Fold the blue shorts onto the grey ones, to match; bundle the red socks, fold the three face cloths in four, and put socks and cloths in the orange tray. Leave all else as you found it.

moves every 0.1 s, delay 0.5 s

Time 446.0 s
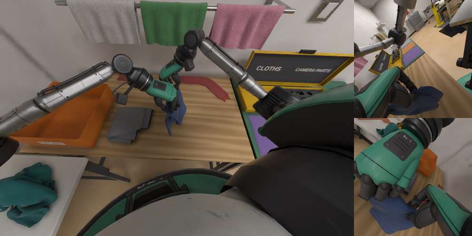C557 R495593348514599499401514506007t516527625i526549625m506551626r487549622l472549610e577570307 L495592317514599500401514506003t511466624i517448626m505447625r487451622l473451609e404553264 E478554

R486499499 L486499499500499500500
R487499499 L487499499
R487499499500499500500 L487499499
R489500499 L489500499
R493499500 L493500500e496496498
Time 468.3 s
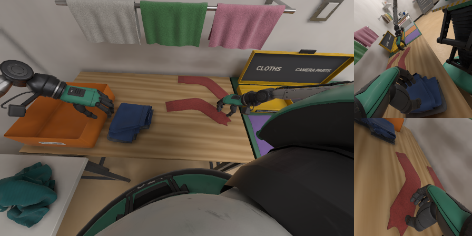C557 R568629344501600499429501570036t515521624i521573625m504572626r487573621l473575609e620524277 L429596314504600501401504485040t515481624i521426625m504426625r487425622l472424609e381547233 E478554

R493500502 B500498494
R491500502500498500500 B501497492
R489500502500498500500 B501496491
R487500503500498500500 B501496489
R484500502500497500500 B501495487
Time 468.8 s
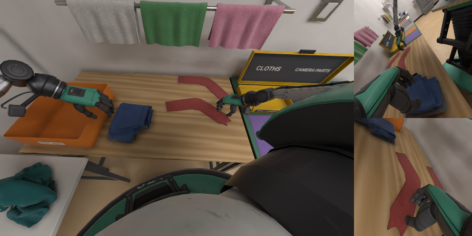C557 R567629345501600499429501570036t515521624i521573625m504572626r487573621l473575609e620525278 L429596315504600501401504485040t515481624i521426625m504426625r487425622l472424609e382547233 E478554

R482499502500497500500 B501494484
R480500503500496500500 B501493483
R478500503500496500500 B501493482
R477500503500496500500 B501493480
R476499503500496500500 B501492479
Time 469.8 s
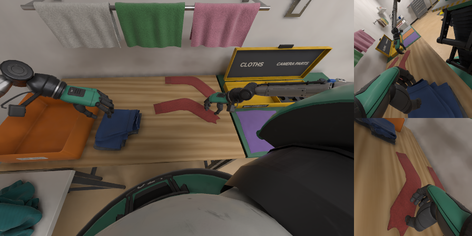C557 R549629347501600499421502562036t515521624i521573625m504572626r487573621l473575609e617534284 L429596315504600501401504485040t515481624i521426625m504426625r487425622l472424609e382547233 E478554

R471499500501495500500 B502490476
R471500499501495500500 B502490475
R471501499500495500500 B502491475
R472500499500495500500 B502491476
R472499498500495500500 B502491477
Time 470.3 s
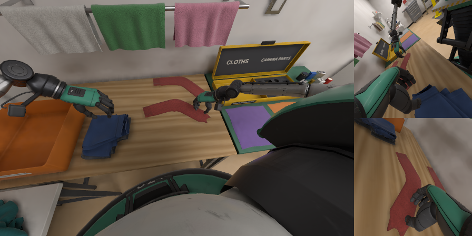C557 R533629348501600499416501554036t515521624i521573625m504572626r487573621l473575609e613542290 L429596314504600501401504485040t515481624i521426625m504426625r487425622l472424609e382547233 E478554

R473499497500496500500 B501491477
R474499497500496501500 B501492478
R476499497500496501500 B501492479
R477499497500496500500 B501493480
R478500496501496500500e487507509 B501493482
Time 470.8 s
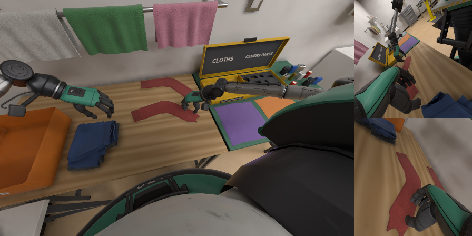C557 R518629348501600499411502547036t515521624i521573625m504572626r487573621l473575609e606550296 L429596314504600501401504485040t515481624i521426625m504426625r487425622l472424609e382547233 E478554

R480500496501496500500 B501494484
R483499497500497500500 B501494485
R485499497500498500500 B501495486
R487499497500498500500 B501495488
R489500497500498500500 B501496490
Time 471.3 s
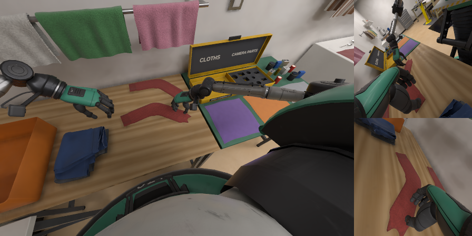C557 R505629346501600500408501540036t515521624i521573625m504572626r487573621l473575609e599556301 L429596314503600501401504485040t515481624i521426625m504426625r487425622l472424609e381547233 E478554

R491500498500498500500 B501497493
R494500499 B501498495
R496499499 B500499496
R498500499
hold
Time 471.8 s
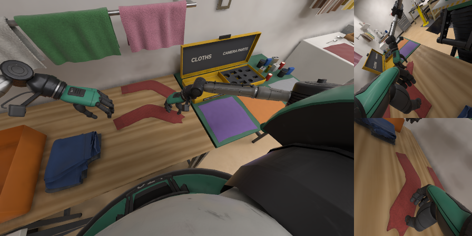C557 R498629345501600500407501536036t515521624i521573625m504572626r487573621l473575609e594559303 L429596315503600501401504485040t515481624i521426625m504426625r487425622l472424609e381547233 E478554

hold
hold
hold
R500499500 L500502500e501507500
L500505500e502515500
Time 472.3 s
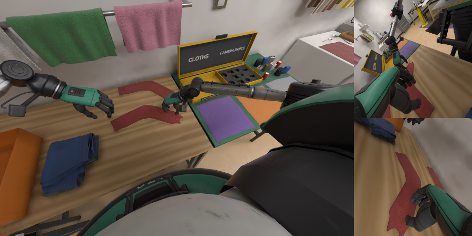C557 R496629344501600500406501535036t515521624i521573625m504572626r487573621l473575609e593560304 L429596315504600501401504485040t515481624i521426625m504426625r487425622l472424609e381547233 E478554

Re502505501 L501509499e503521500
R500498500e503507502 L500511500e503524500
Re504509503 L500514500e502527501
Re504511503 L501517500e502529502
Re504512503 L501518500e501530502
Re504513504 L500519500e501530502
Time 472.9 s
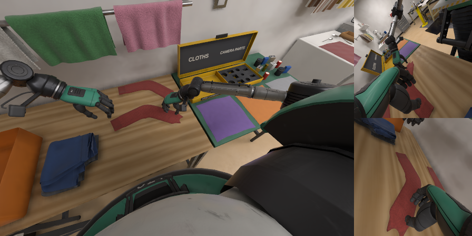C557 R496627344501600500406501535036t515521624i521573625m504572626r487573621l473575609e593560304 L429596314504600501401504485040t515481624i521426625m504426625r487425622l472424609e382551233 E478554

Re504514504 L500521500499500500500e501532502
Re503514504 L500520500e501531502
Re503514505 L500520500e501530501
Re503514505 L500519500e500529502
Re502515505 L501518500e500529502
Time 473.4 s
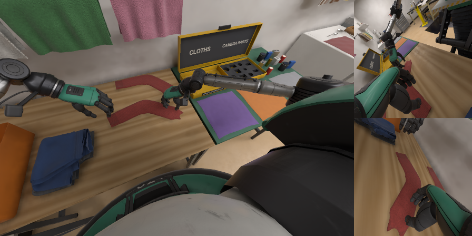C559 R497618341501600500406501535036t515521624i521573625m504572626r487573621l473575609e597556303 L431596312504600501401504485040t515481624i521426625m504426625r487425622l472424609e384557231 E478554

R500500501e502513504 L500516500e500526502
Re501511504 L500513500e501522501
Re501508503 L500510499e501518501
L501507499e502515501
R500501500 Le503511501
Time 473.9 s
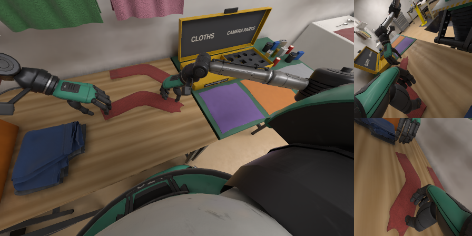C561 R499605337501600500406501535036t515521624i521573625m504572626r487573621l473575609e600551301 L432595308504600500401504485040t515481624i521426625m504426625r487425622l472424609e386561228 E478554

L500501500
L500500500501500500500
hold
hold
R500500499
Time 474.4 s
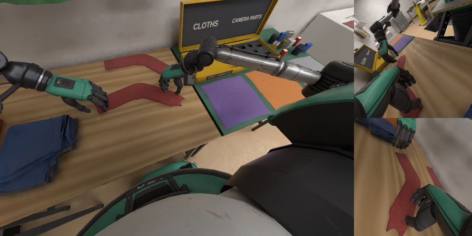C562 R500598335501600500406501535036t515521624i521573625m504572626r487573621l473575609e602548299 L433592305504600501401504485040t515481624i521426625m504426625r487425622l472424609e388562225 E478554

E514491
R500500500 E540475
E568459
E582451
E572457
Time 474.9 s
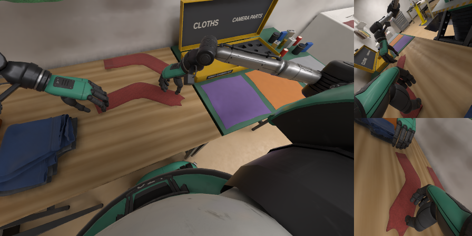C562 R500598335501600500406501535036t515521624i521573625m504572626r487573621l473575609e602548299 L433592305504600502401504485040t515481624i521426625m504426625r487425622l472424609e388563225 E478554

hold
hold
hold
hold
hold
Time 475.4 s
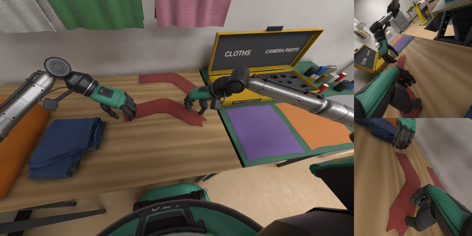C553 R531601327501600499421501561036t515521624i521573625m504572626r487573621l473575609e618551263 L459596318504600500401504515040t515481624i521426625m504426625r487425622l472424609e392566256 E496544

L500500500
hold
R500500501t500501500i500499500m500499500r500499500l500499500 L500499502500499500500t500496500i500503500m500504500r500504500l500503500
R501498504500501500500 L501498508500495500500t500495500m500501500
R502497507500502500500 L502497514500491501500t500499500i500501500r500502500l500501500
R503496509500502500500r500499500 L502497517500489501500t500497500i499502500m500501500r500501500l500501500
R503496510500502500500 L502496518500488500500t501489498i499506499m500504500
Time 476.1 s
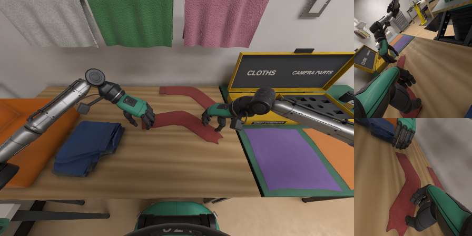C550 R538602324501600499426501567036t515521624i521573625m504572626r487573621l473575609e620552254 L465597321504600500403504522040t515481624i521426625m504426625r487425622l472424609e394567263 E500541

R503496510500502500500 L503497519500487500500t500499500i500501500m500502500
R503496511501503500500 L503497521500486500500
R503496512501503501500 L503497523500485500500
R503496513500503501500 L504497524500484501500
R504497513500503500500 L504498525500484501500
